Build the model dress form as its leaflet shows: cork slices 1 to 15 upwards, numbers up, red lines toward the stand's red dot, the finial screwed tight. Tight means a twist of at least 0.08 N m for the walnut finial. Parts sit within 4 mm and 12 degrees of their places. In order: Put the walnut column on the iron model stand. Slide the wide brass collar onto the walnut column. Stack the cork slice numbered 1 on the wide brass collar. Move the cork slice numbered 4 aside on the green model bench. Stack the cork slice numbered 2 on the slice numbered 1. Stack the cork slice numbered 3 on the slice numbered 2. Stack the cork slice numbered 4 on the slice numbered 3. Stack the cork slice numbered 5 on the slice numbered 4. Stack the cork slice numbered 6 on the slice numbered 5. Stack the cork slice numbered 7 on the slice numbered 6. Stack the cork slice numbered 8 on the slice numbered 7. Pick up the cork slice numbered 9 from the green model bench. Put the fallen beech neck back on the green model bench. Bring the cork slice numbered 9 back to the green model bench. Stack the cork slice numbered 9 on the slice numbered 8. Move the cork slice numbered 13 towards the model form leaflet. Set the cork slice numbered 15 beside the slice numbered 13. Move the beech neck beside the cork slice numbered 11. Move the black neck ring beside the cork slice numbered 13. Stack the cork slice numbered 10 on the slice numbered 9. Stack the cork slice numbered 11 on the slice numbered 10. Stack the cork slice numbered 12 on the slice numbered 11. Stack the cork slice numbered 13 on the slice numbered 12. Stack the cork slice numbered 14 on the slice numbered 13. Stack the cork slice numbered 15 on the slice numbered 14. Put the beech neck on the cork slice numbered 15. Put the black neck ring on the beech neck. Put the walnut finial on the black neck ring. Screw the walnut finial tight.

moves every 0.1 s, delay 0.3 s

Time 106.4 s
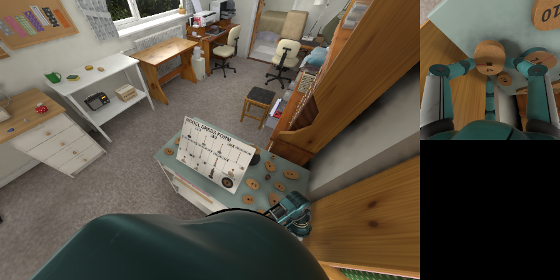C552 R599693278533592520495480598056t500461652i533519652m472516651e523649252 E532552

Ri497494499
R500501500i497494499
Rt500504500i497494499
Ri497494499
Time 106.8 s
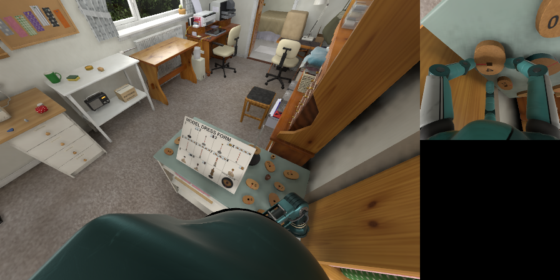C552 R599696278534592520495480598056t500461652i533519652m472516651e522649251 E532552

Ri497494499
Ri496494499
Rt500502499i498496499
R500500500t500501500i499499500
R500499500t500499500i501500500m499500500
Rt500498500i501501500m498501500
Rt500498500i502501500m497501500
Rt500498500i502501500m497502500
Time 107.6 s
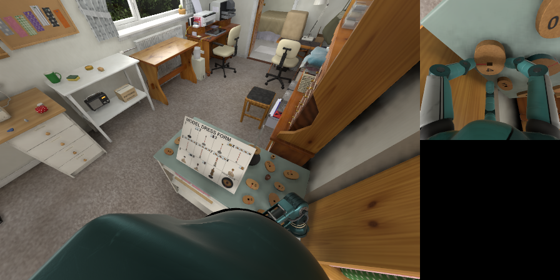C552 R599696278534592520495480598057t500461652i534520652m472516651e522649251 E532552

Rt500497500i503502500m496502500
Ri502501500m494504501
hold
hold
Rt500499500
